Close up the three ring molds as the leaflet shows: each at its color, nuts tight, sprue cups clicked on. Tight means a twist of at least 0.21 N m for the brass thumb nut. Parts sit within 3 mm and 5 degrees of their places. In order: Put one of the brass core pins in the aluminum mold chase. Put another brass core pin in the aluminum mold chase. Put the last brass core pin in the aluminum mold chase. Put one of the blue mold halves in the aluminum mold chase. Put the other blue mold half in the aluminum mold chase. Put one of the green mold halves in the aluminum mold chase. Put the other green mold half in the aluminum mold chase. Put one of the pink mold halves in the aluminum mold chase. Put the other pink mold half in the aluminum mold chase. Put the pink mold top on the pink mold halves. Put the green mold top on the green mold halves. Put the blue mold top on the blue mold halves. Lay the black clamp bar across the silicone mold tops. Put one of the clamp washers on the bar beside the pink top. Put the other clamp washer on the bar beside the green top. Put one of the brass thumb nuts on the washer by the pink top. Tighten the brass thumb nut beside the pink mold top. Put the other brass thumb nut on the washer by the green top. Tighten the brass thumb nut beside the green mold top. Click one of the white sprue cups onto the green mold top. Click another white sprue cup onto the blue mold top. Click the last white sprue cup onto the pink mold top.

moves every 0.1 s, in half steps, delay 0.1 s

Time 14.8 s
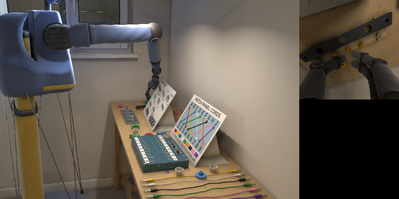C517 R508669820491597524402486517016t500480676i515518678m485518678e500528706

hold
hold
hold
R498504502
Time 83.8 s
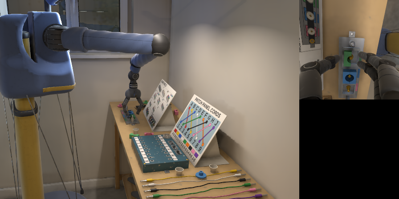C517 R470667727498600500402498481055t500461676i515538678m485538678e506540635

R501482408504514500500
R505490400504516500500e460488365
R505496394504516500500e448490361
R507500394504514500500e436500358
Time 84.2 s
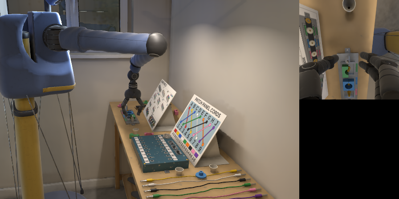C517 R471663708498600503401498490060t500458676i515540678m485540678e500538610

R507504392504514500500
R507504394504516500500
R507504392502516500500e410506362
R507508392502516498500e403504377
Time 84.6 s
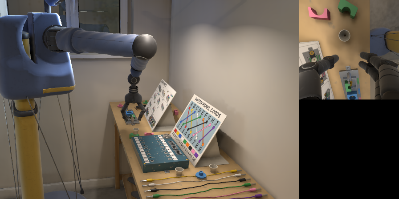C517 R473664688499600506400499500060t500458676i515540678m485540678e484539580

R509508396504516498500e393504379
R505508404504514498500
R504506412502512498500
R500506430502510498500
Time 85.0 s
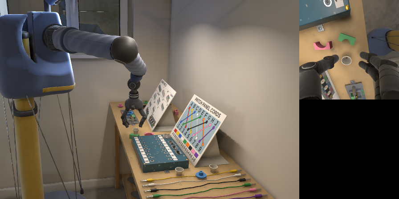C517 R475666664500600509401499511060t500458676i515540678m485540678e463540555

R499506450
R499510468
R500512482
R498510492
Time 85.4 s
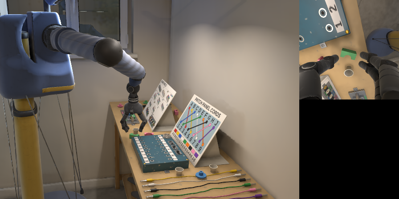C517 R475668650502599511401500517060t500458676i515540678m485540678e450541545

R498506498
R496502502
R496500502
hold
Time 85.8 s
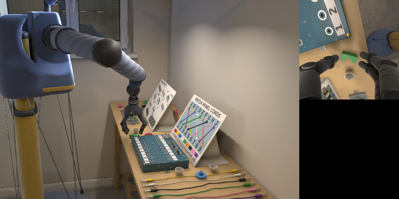C517 R475671648502599511401500517060t500458676i515540678m485540678e449541544

hold
R498504500
R498512500
R498518500
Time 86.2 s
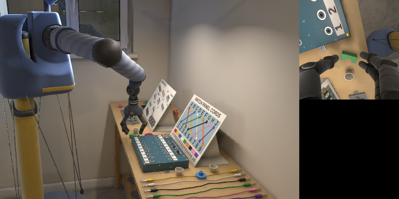C517 R475671648502599510401500517060t500458676i515540678m485540678e449541544

R498520500
R498518500
R496512500
R498506502
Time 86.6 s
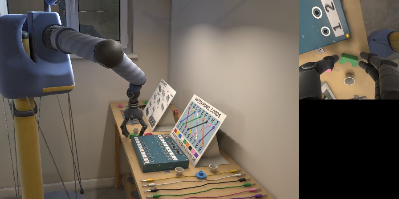C517 R476676648502599510401500517060t500458676i515540678m485540678e451542545

R498500502
hold
Rt500503500i500496500m500496500
Rt500504500i500495500m500495500
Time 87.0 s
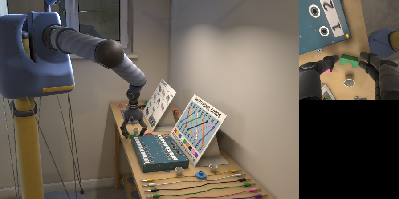C517 R476677648502599510401500517060t500458676i515540678m485540678e451543546

hold
Rt500504500i500495500m500495500
Rt500504500i500496500m500500501
Rt500501500i500499500m500499500
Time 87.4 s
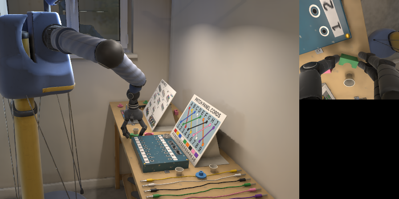C517 R476677648502599510401500517052t500462676i515535678m485536678e451543546

Rt500504499i500498499m500496499
Rt500508498i500496499m500492498
Ri500495499m500492498
Rt500509498i500495499m500490498
hold
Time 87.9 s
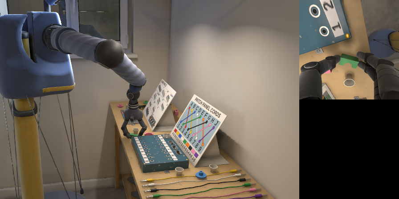C517 R476677648502599510401500517047t500464676i515530677m485537678e451543546

Ri500497500m500489498
Rt500508499
R496494500
R498484500
R498474502t500509498i500499500m500488498
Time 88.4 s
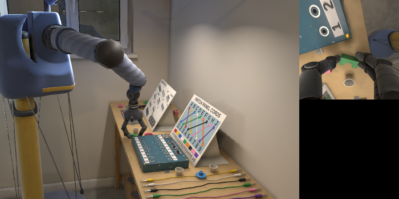C517 R475677648502599510401500517045t500465676i515527677m485537678e451543545

R496468506
R494464514500502500500
R493468530500504500500
R491474548500508500500e537492529
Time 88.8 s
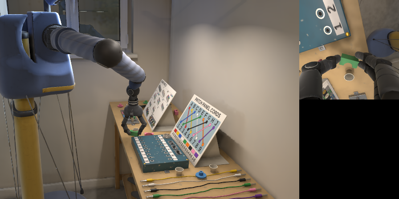C517 R475672649502599511401500517044t500465676i515526677m485537678e450542545

R488476568500518500500e557490546
R484474584500528500500
R480474591500534500500
R479474595502536500500
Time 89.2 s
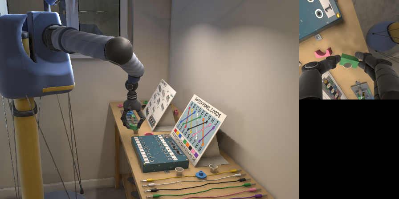C517 R473666663504599511405500530044t500465676i515526677m485537678e463540555

R479476597502536500500t500507499e580494588
R477478597502536500500e585490604
R477480597502536498500
R477482599502538498500
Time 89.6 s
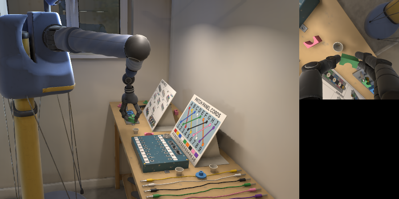C517 R470662681506599510414500552044t500465676i515526677m485537678e482538576

R477484599500536500500i500501500m500490498
R475492599500536500500
R477496597502536498500t500507498
R475500595502536498500i500501500e546498637
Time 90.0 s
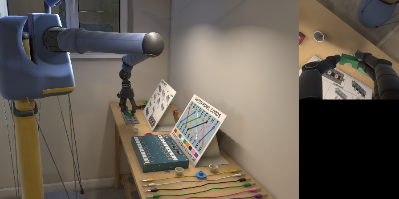C517 R466659702509599509432500573045t500465676i515526677m485537678e498537606

R478510585502532498500m500489498
R482518575502526498500
R486524554500516500500t500509499i500499500m500488498
R489522540500510500500t500509498
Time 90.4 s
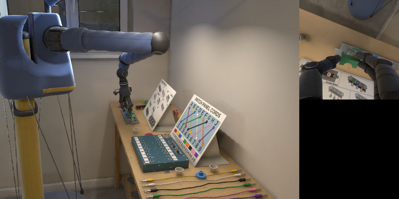C517 R461661723513599507454500589045t500465676i515527677m485537678e506539635

R491520526i500498499m500487497
R494516514t500508498i500499500m500488498
R494512506t500507499m500489498
R496506502t500506499i500501501m500490498
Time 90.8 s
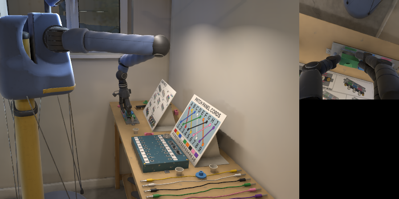C517 R460666729513599506458500591044t500465676i515526676m485537679e508543644

Rt500505499
R498500500i500502500m500491498
Rt500504499i500502500
Ri500502500m500492498
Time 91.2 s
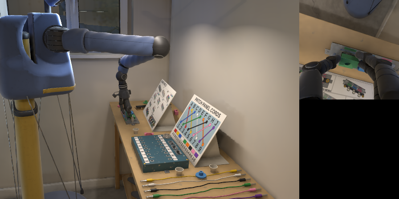C517 R460668729513599506458500591045t500465677i515527677m485537679e508544644

Rm500490498
Rt500507498i500499500m500489498
Rt500510498i500497500m500488498
R498500502
R498504502m500487497
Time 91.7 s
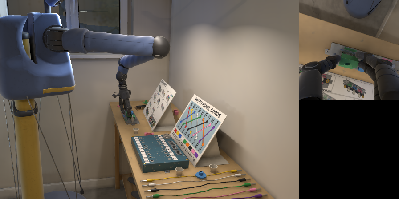C517 R460668729513599506458500591045t500465676i515527677m485537678e508544644

R498508502t500508499m500488498
R500508502t500505499i500501500m500490498
R500508502t500504499i500503500m500491498
R500508502t500503499i500504500m500492498
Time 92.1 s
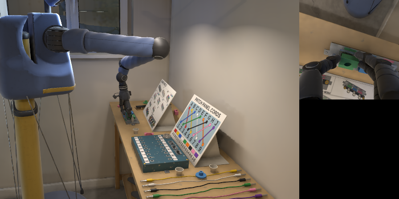C517 R460670730513599506458500591044t500465677i515525677m485537679e508546644

R500506502t500502500i500504501m500493499
R502502502502500500500t500504499i500501500m500491498
Rt500508498i500498500m500489498
R498500500t500510498i500496499m500488498
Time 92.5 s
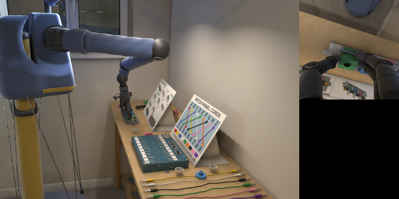C517 R461671730513599507458499591047t500463677i515529677m485536678e507547643

R498502502
R498502502
R498498502t500508498i500501500m500490498
Ri500501500m500491498
hold
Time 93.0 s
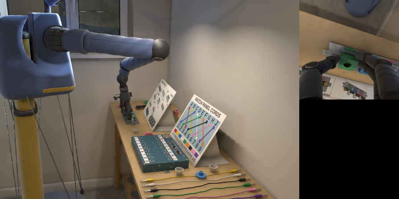C517 R461672730513599507458499591045t500464677i515526677m485536678e507548642

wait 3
Rm500489498
R496496500
R498494500
R498496500
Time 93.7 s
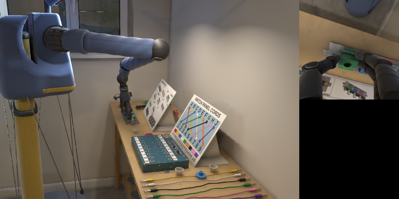C517 R461672730513599507458499591045t500464677i515527677m485536678e507548642

R498500500
R496504500
R496504500
R498504500
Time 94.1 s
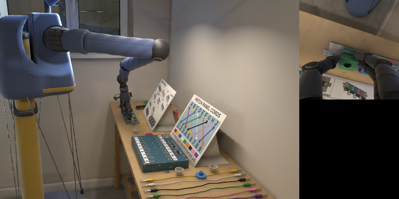C517 R461672730513599507458499591045t500464677i515527677m485536678e507548642

R498496502
hold
hold
R496498500
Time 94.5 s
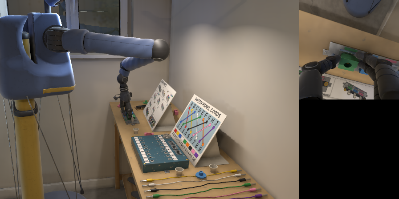C517 R461672730513599507458499591045t500464677i515527677m485536678e507548642

hold
hold
hold
R498500502
hold
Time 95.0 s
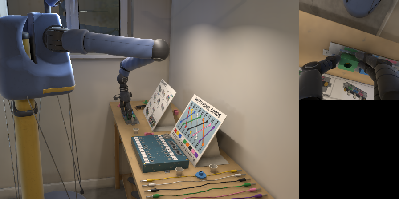C517 R461672730513599507458499591045t500464677i515527677m485536678e507548642

R496502500
Ri500499500
R498504502
hold
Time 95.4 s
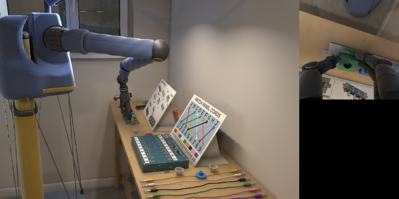C517 R461673729513599507458499591045t500464676i515527677m485536678e507549642

hold
hold
Rt500507499m500491498
R496498502t500503499m500496499
R496498504t500499500i500501500m500501500
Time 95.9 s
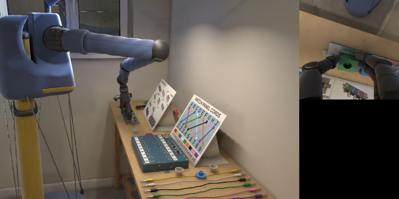C517 R461673730513599507458499591045t500464677i515526677m485536678e507549642

R496498504t500498500i500502500m500502500
Rt500497500i500504500m500503500
R496496502i500504500m500504500
R496486502t500498500m500501500
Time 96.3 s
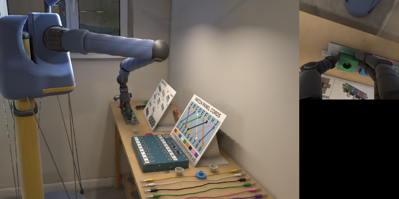C517 R461673730513599507458499591050t500461677i515528677m485538678e507549643

R498474500t500496500i500506500m500502500
R500460496500498500500t500497500i500509501
R502450492500496500500t500498500i500509501e498444484
R508454484498494500500
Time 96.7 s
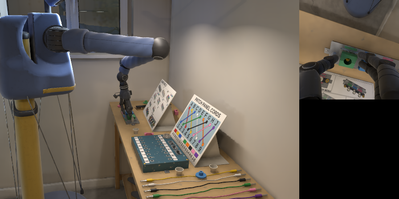C517 R461669730513599507457499590057t500458677i515534677m485540678e507546642

R511464476498490500500i500504501e495446462
R521478459496484502500e490464438
R531484447494478502500e484478414
R538492429494472502500e475492387
